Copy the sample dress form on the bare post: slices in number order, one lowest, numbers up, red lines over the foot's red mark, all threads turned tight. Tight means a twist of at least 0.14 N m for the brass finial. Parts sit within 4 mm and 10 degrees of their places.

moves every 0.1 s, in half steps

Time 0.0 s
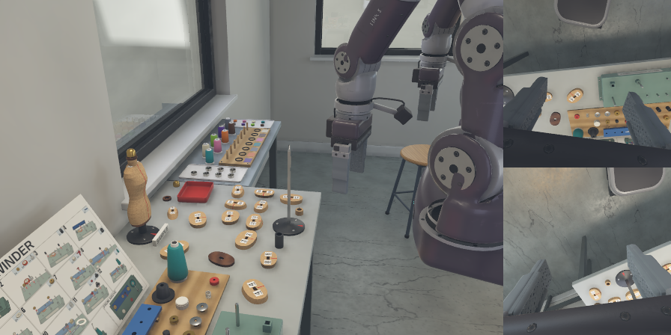C524 R620594541499600499452499412094e625487493 L548596445500600499451500413094e573487406

R500498498500500500460 L500500498
R486506499501492496460 L493498488500494500500
R465520500502478490461 L478496470500484500500
R443534499503464486500 L462492452500472500500
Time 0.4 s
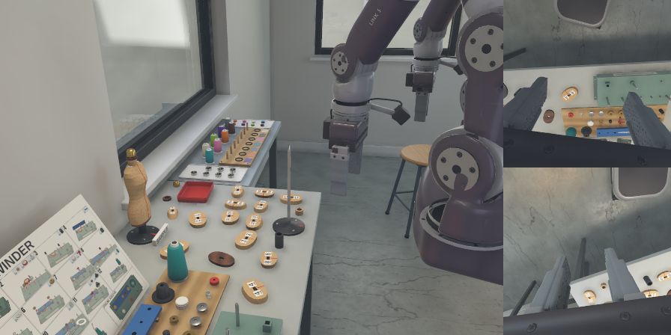C524 R615598541504600500461502408044e623487495 L546596441501600500458500409094e572486405

R422542498504452483500 L451492437500464500500
R406552496507444481500 L444490425500456500500
R397558494509440480500 L441490414498450500500
R395562491509438480500 L444490415498452501500
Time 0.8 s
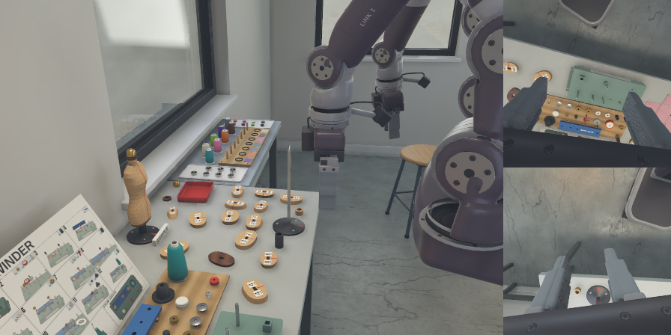C524 R595609540519598509503509400044e609493503 L534594425502600501490501400094e572486399

R396564489511436480500 L451490422498456501500
R398566488513436480500 L461490433498464501500
R398566486514436483500 L469492447498472501500
R399568482514436483500 L481496467498482501500
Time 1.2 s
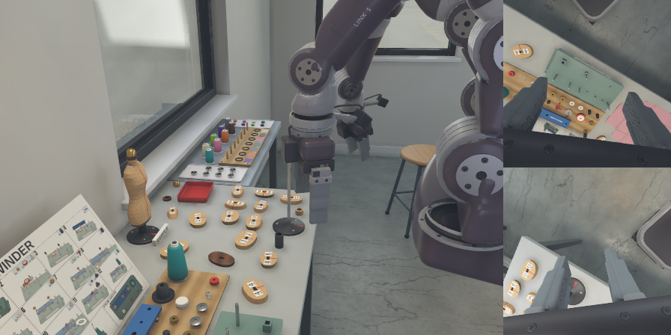C524 R574624538526592528549513414044e587506505 L525592413501600501515501401094e571486396

R400568480516436483500 L494498484498492501500
R401570476518436484500
R402572472520434484500
R404572471522434485500
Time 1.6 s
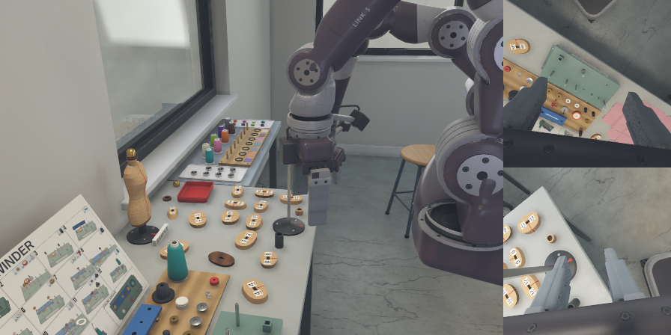C524 R553640534520584551584511448044e567524497 L525592412501600500516500401094e571486396

R405572469524434487500
R407574469523434489500
R409574468523434491500
R415570467523436491500
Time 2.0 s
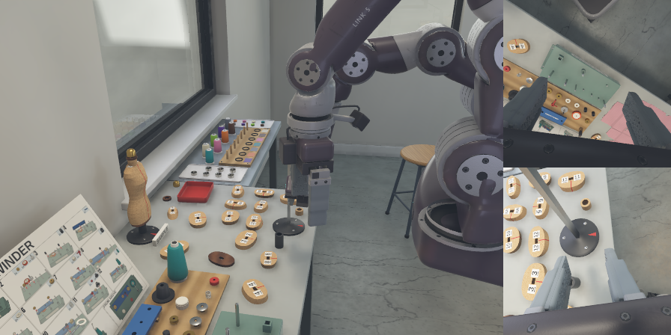C524 R533656528500573569600506494044e556545486 L525592412501600500516500401094e571486396

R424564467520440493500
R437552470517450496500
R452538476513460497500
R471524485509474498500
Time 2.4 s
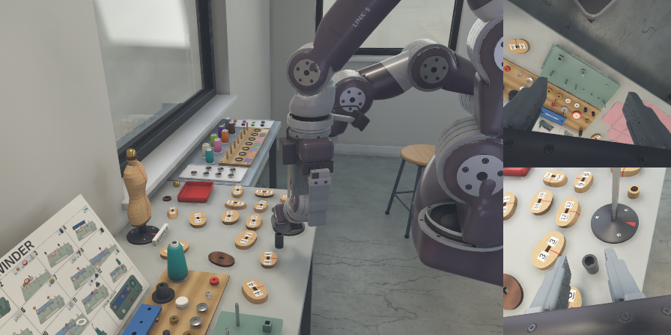C524 R521666523480565573596500527044e553561479 L525592412501600500516500401094e571486396

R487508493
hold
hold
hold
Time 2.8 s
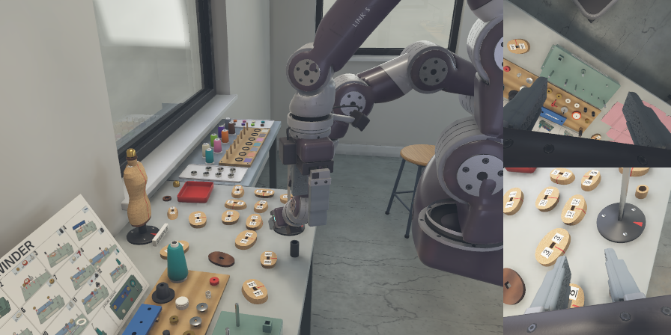C524 R520667522478564573596500529044e553563478 L525592412501600500516500401094e571486396

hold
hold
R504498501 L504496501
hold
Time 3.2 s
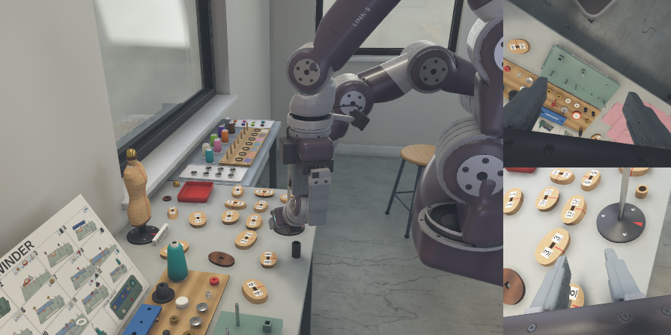C524 R520667522478564573596500529044e553563478 L525592412501600500516500401094e571486396

R504498501
hold
hold
R517502488
R533508473
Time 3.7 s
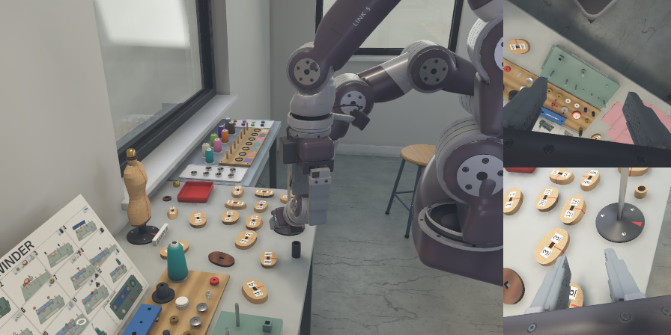C524 R521667521478564573596500529044e553563477 L525592412501600500516500401094e571486396

R546512464
R549514458 L504498499
R544512463
R538510472500500500500
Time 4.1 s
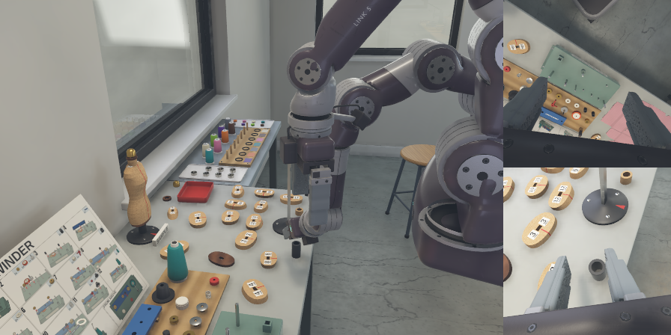C524 R530670513477564573596500529044e555564470 L525592412501600500516500401094e571485396

R522504485
hold
hold
hold
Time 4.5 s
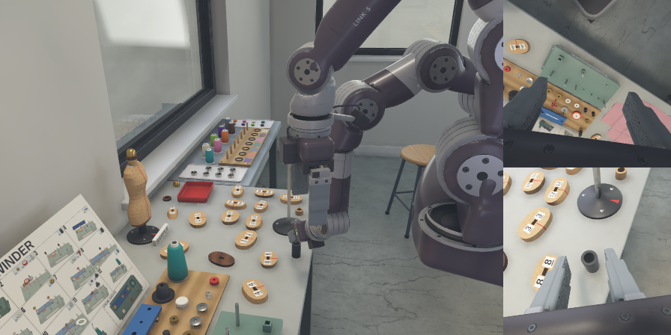C524 R533670511477564573596500529044e556564468 L525592412501600500516500401094e571486396

R500516510
R497532520
R494540525
R494540523
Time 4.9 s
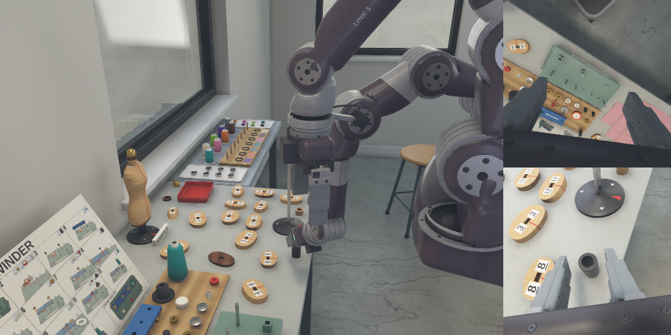C524 R532677515478564574596500529044e555570471 L525592412501600500516500401094e571485396

R497534520
R497522512
R498514508
R501510504
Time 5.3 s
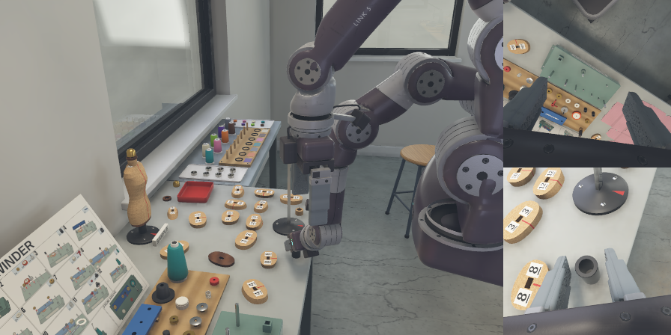C524 R531682518478564573596500529044e556577474 L525592412501600500516500401094e571485396

R501506502
hold
R502498500
R502498500500500500460
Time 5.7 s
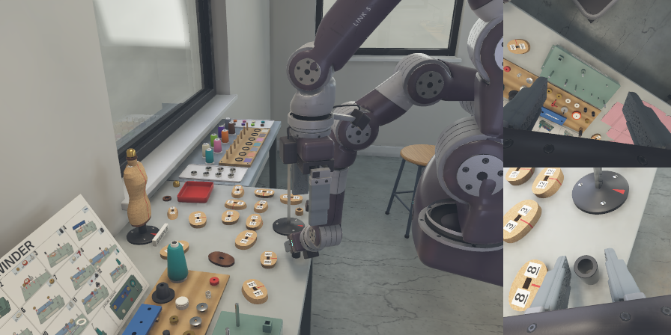C524 R531683518478564573596500529044e556577475 L525592412501600500516500401094e571485396

R502498500500500500460
R502498500500500500468
hold
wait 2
R502470500
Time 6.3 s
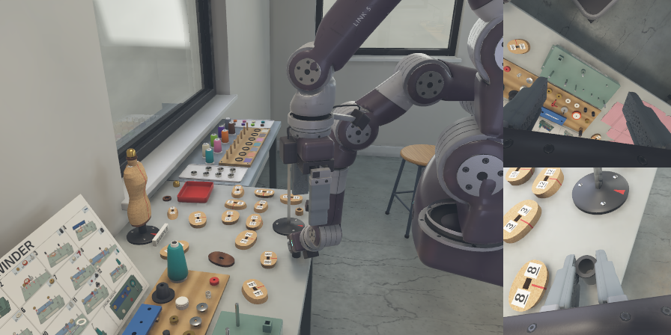C524 R531682518478564573596500529023e556577475 L525592412501600500516500401094e571485396

R504438501
R502412507
R501398515500502498500
R500390525501502496500
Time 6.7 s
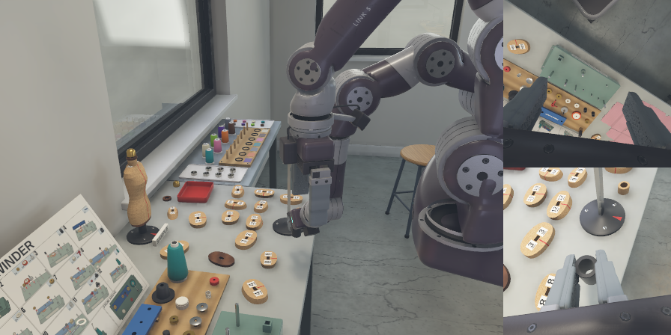C524 R530663520478565573595500530023e556560476 L525592412501600500516500401094e571485396

R503390530501504496500
R503392532
R505390532
R507390531
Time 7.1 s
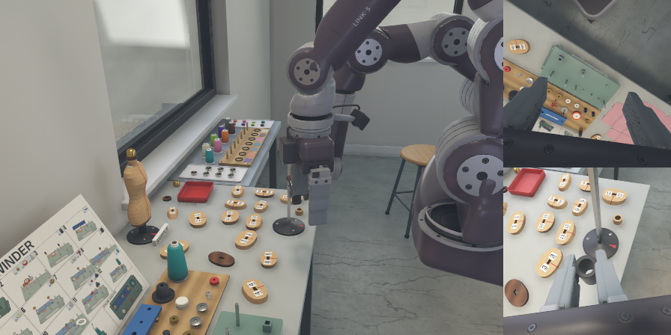C524 R531640526479565573596499529023e560538481 L525592412501600500516500401094e571486396

R509390531
R511390531
R511390531
R513392530502500500500
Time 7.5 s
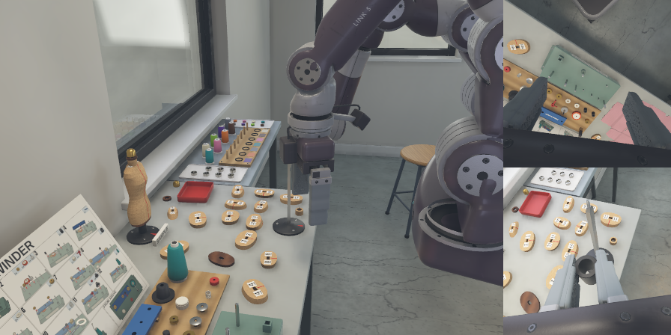C524 R532618532479565573596499529023e571518484 L525592412501600500516500401094e571486396

R515396530
R515412524501500502500
R514434520
R508462510
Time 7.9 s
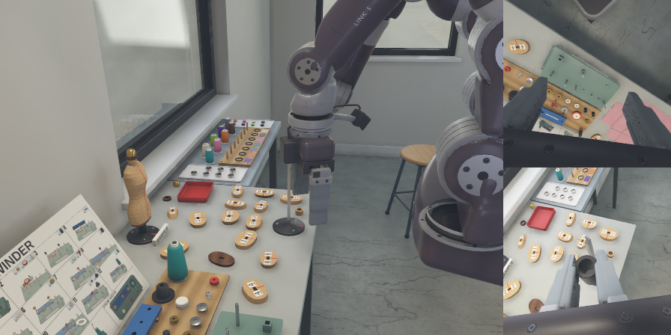C524 R535601537478565573596500529023e582505485 L525592412501600500516500401094e571486396

hold
R500496500
hold
hold
hold
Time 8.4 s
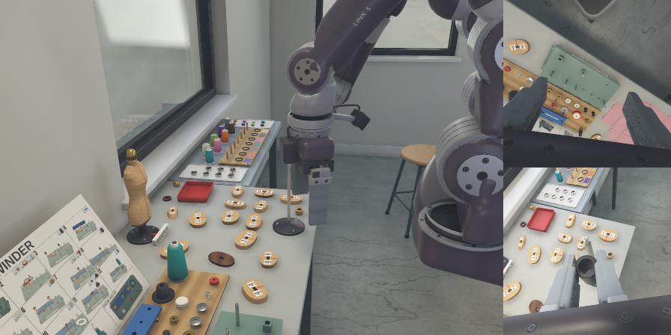C524 R535601537478565573596500529023e583504485 L525592412501600500516500401094e571486396

R504498499
hold
R502498499
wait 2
R494508523
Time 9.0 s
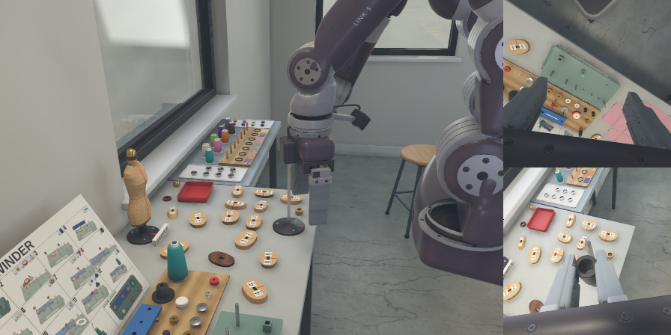C524 R535601537478565573596500529023e583504485 L525592412501600500516500401094e571486396

R484516550
R478522565
R475524568501498502500
R480520557
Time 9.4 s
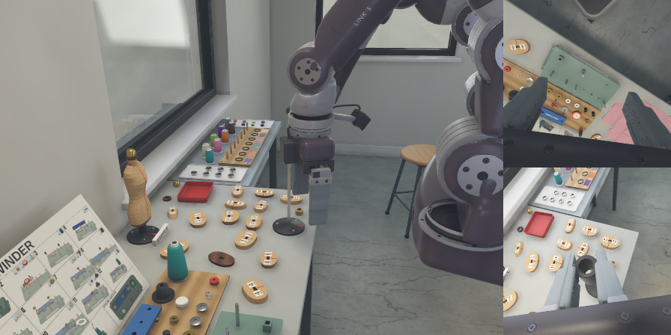C524 R530605549478565573596500529023e579509493 L525592412501600500516500401094e571485396

R488514540
R493512527
R493512519
R497520512500500500500
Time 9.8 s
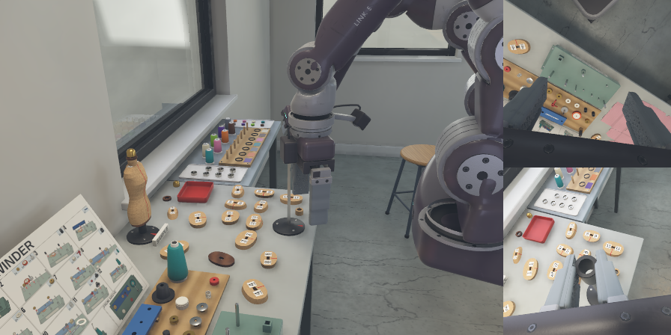C524 R528609556477564573596500530023e576514498 L525592412501600500516500401094e571485396

R499524504
R500528500e484518506
R502528499e484518508
R503532497e486522507
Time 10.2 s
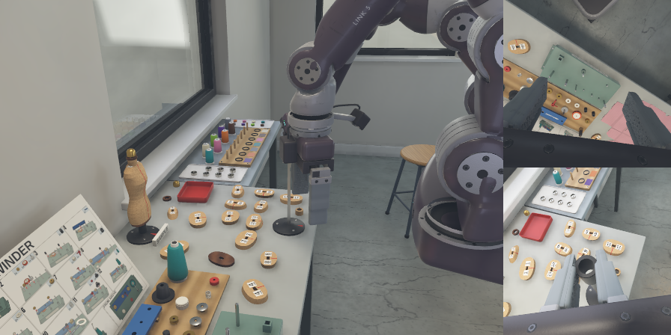C524 R528615557477564573596500529023e573518499 L525592412501600500516500401094e571485396

R503538497e484530506
R502554499e477544511
R502574500
R500594500
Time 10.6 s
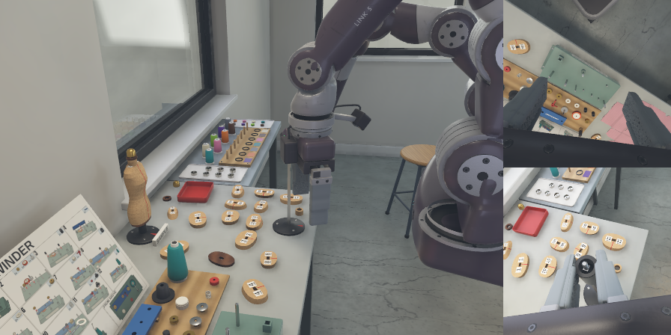C524 R528627557478564573596500529023e568527501 L525592412501600500516500401094e571486396

R500602498
R502608499
R502608499
R502608499
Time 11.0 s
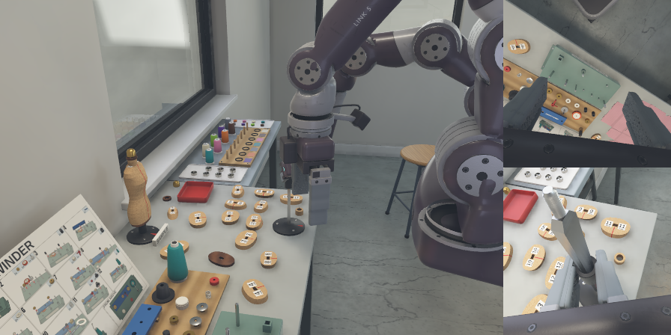C524 R528650557478564573596499529023e562548504 L525592412501600500516500401094e571486396

R502606499
R500598498
R500588498
R502568499
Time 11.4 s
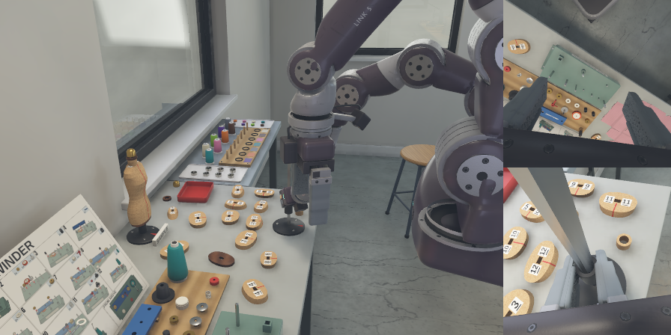C524 R528672557478564574596499529023e560569505 L525592412501600500516500401094e572486396

R502548499
R502528499
R502516499
R500506500
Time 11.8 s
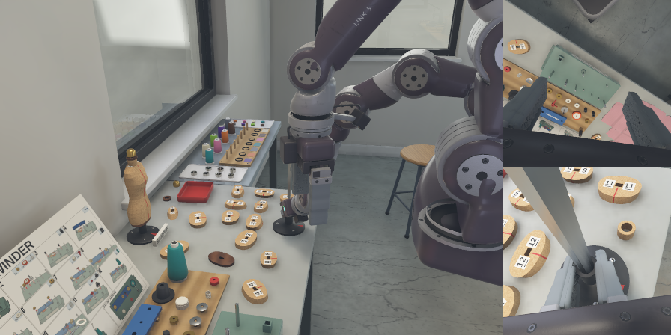C524 R528679557477564573596500529023e561576505 L525592412501600500516500401094e572486396

hold
hold
R502500499500500500515
hold
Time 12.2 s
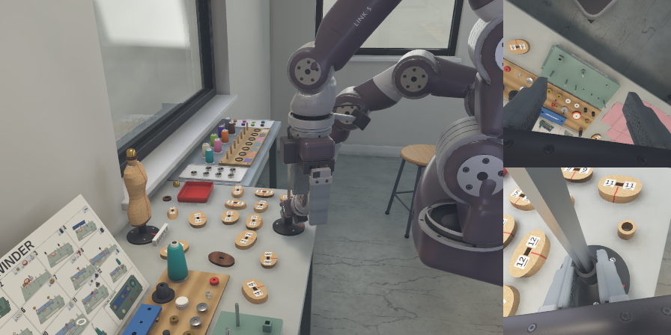C524 R528680557478564573596500530039e561577505 L525592412501600500516500401094e571486396

hold
hold
R505488489
R512470468
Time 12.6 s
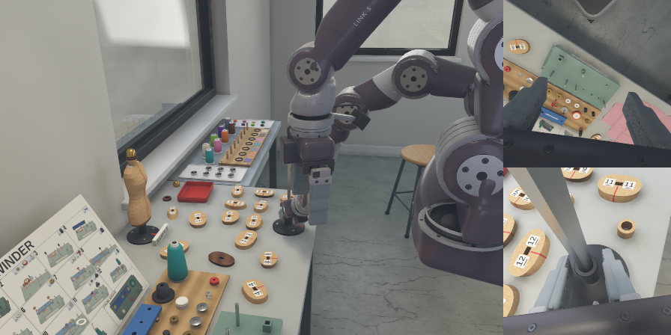C524 R528679556477564573596500530038e560576504 L525592412501600500516500401094e571486396

R516450442500498500500
R515436419500494500500
R509430401500488498532
R500430391500480498500
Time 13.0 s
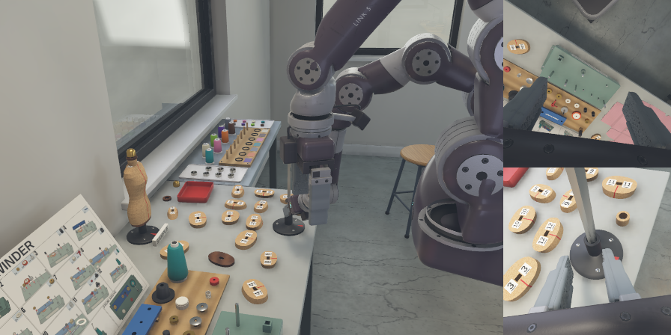C524 R531667540474564572594500535043e558561494 L525592412501600500516500401094e571486396

R491430385500476498500
R489432384501472496500
R491432383499470496500
R494432381499468498500
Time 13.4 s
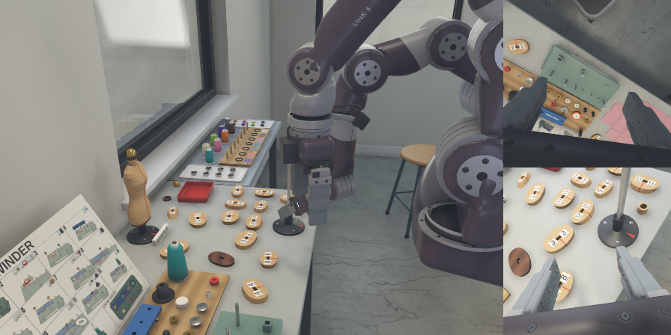C524 R528652515461565565585498553070e560546476 L525592412501600500516500401094e571486396

R496432382500468500500
R498432380500468502500e530434425 Le500500498
R499432385498468501500
R500434391498470501500
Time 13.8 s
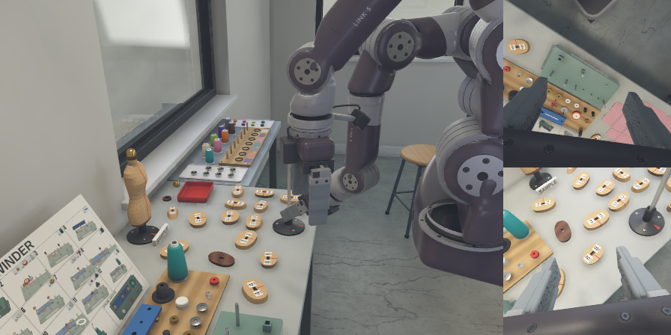C524 R526637490446565554570499571070e567531460 L525592412501600500516500401094e571486396

R502444406500474502500
R503456427500478502500
R503470453498484501500
R501486480
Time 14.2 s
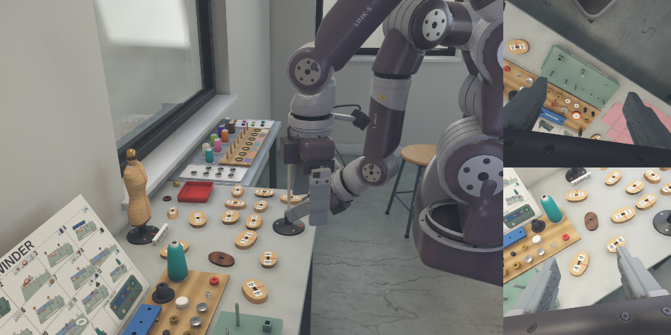C524 R527628474437564544558500582070e575523453 L525592412501600500516500401094e571486396

R499496496500498500500
hold
hold
B503500500
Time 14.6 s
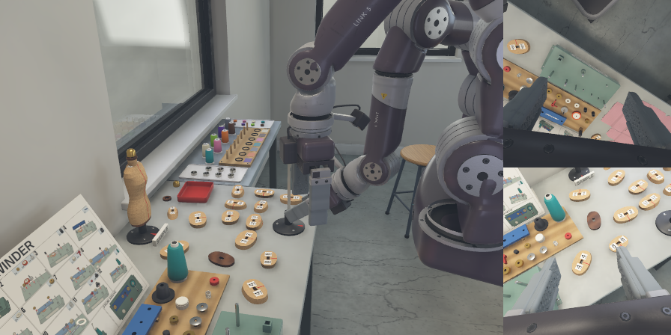C524 R526628473437564544557500582070e575522452 L525592412501600500516500401094e571486396

B512498500
B524495500
B536493500
L491502512 B547492500
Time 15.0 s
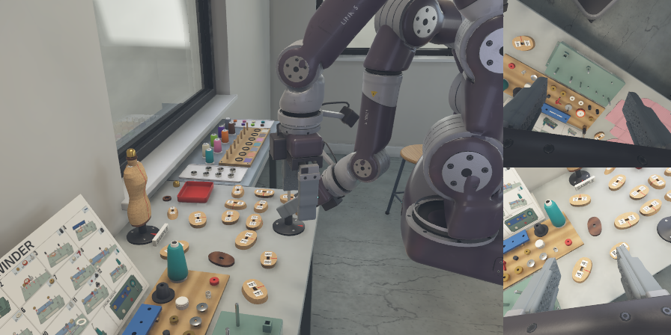C524 R520627478437564544557500582070e568522459 L519592417500600501516501401094e564486402

B555491500
B560490500
B561489500
B559489500
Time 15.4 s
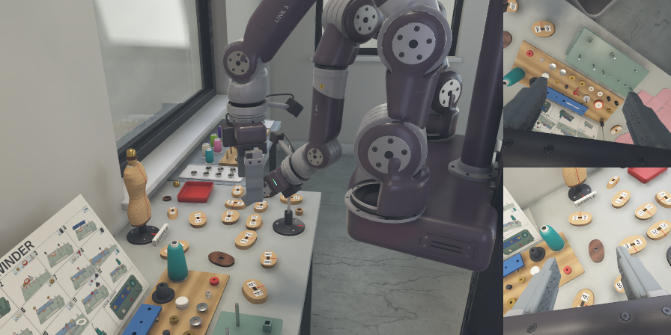C524 R499628495437564544557500582070e548522474 L498592434501600500516500401094e544486418

B554491500
B547492500
B537493500
B526495500
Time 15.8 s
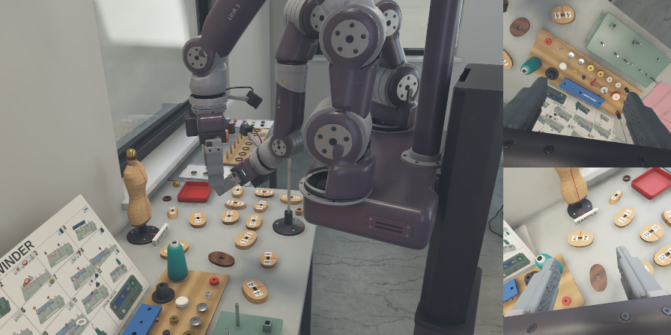C524 R482628509437565544557500582070e532522487 L481592448501600500516500401094e529486431

B513498500
hold
hold
hold
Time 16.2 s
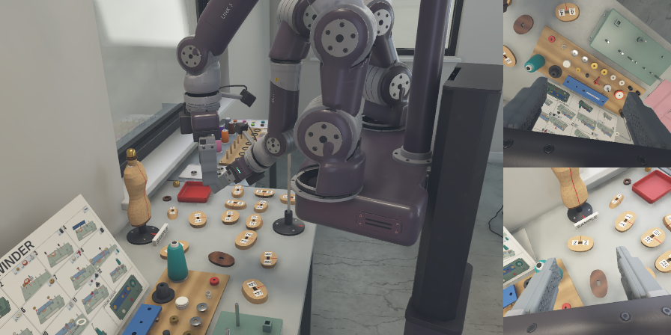C524 R481627510437564544557500582070e530522489 L480592449501600500516500401094e527486433

hold
R497502505
hold
hold
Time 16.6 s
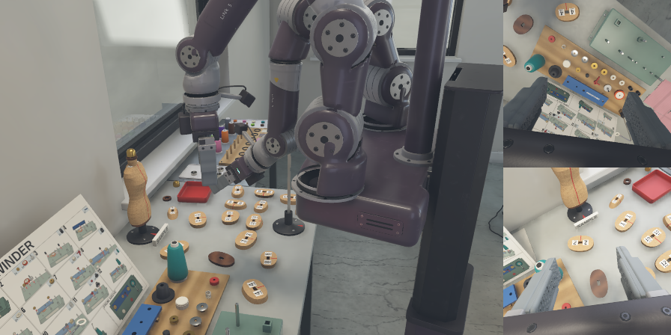C524 R480628510437564544557500582070e529522489 L479592449501600500516500401094e526486433

hold
hold
R502502500 L502502500
R501512502e500512500 L501512502e500512500
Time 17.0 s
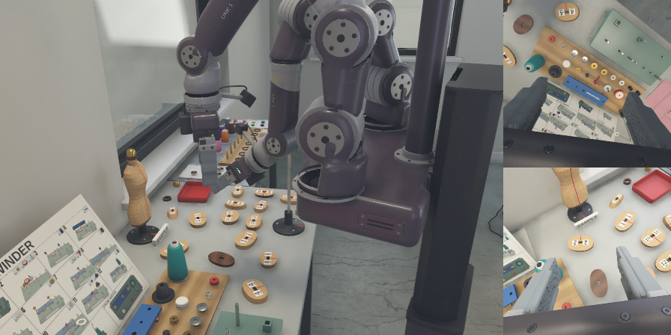C524 R481628510437564544557500582070e529523489 L480592449501600500516500401094e526486433

R501524502e502524500 L501524502e502526500
R502534500e502536500 L502534500e502538499
R502542500e498544500 L502542500e498542500
R502552500e495552497 L502550500e491544502
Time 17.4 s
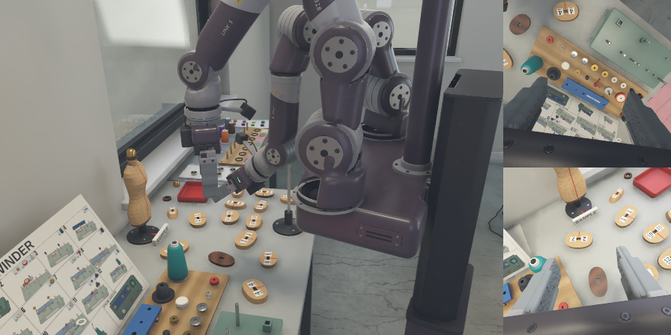C524 R481636510437564544557500582070e529530489 L479600449501600500516500401094e525493433

R502548500e496548499 L502546500e495542503
R502540500e500542500 L502540500e500542500
R502538500e502540500 L504538501e502542500
R504540501e500542500 L504540501e500542500
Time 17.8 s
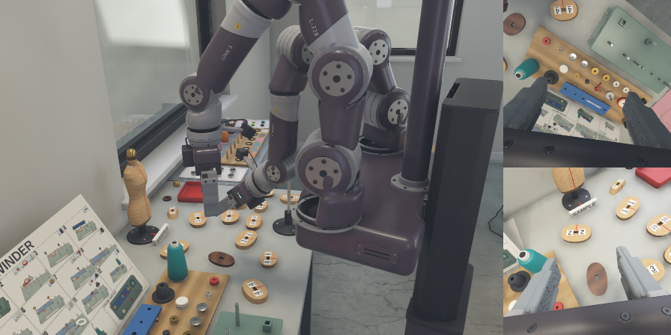C524 R481646510437564544557500582070e529540489 L479610449501600500516500401094e525502434

R504542501e500542500 L503542503e498542500
R502542500e500544500 L501542502e498542500
R500538502e500540500 L502538500e502542499
R501538502e500540500 L502538500e502542499
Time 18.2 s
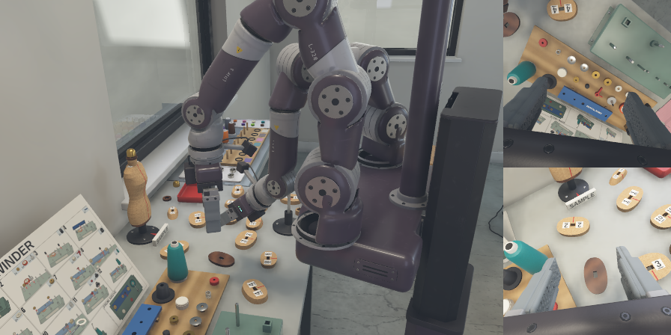C524 R481655510437564544557500582070e529549489 L479619449501600500516500401094e524511434

R504540501e500542500 L502540500e500542500
R502540500e502542500 L502538500e500542500
R502540500e500542500 L502538500e500542500
R502540500e500540500 L502540500e500542500
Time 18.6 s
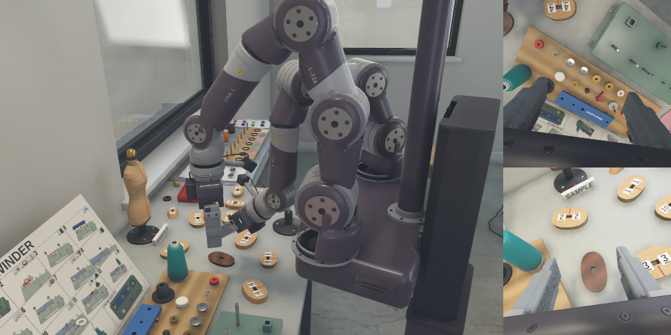C524 R481664510437564544557500582070e529558489 L479628449501600500516500401094e524520434

R502540500e500540500 L502540500e500542500
R502540500e500540500 L504540501e500542500
R502536500e502538500 L503536503e502540499
R502528500e505530503 L501528502e509538498
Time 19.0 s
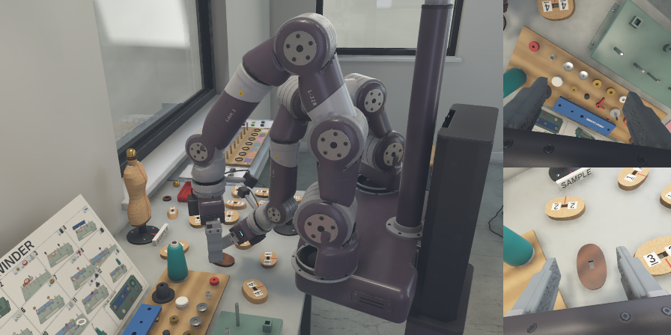C524 R481672510437564544557500582070e529567489 L480637449501600500516500401094e525529434

R502516500e505520503 L502516500e509528498
R502506500
L502500500
hold
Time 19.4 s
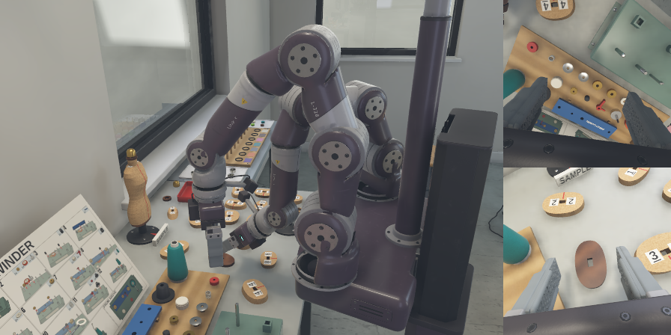C524 R481675510437564544557500582070e530569489 L480639449501600500516500401094e526532433

hold
hold
R492516506
R485534511
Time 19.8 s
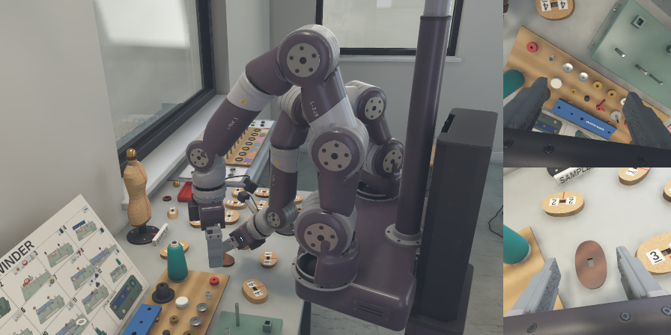C524 R480676510437564544557500582070e529570489 L480639449501600500516500401094e526532433

R482542514500502500500
R482542514
R487536513
R492526508
